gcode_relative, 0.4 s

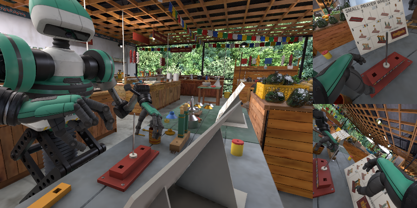R 460 -240 197, 37 45 -81, 52 62 59, 56, tips 15 12 124, 24 82 125, 6 83 125, -10 40 66, -21 39 60. L 430 61 90, -4 -42 -90, -97 24 -8, 84, tips 15 2 124, 23 -96 125, 6 -98 125, -10 -40 66, -22 -39 60. Base. Camera 730 -495 336, -41 89 -19, 91 42 1

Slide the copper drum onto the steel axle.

T1 G91 G1 X0.0 Y0.0 Z0.0 A0.0 B0.0 C0.0 S56.5
T2 G91 G1 X-5.5 Y90.4 Z19.1 A-0.6 B-2.7 C-3.3 S81.0
T2 M100 (thumb) 0.0 0.2 0.2
T2 M100 (index) 0.0 2.2 0.6
T2 M100 (middle) 0.0 0.8 0.0
T2 M100 (ring) 0.1 0.7 1.6
T2 M100 (little) 0.8 0.0 0.0
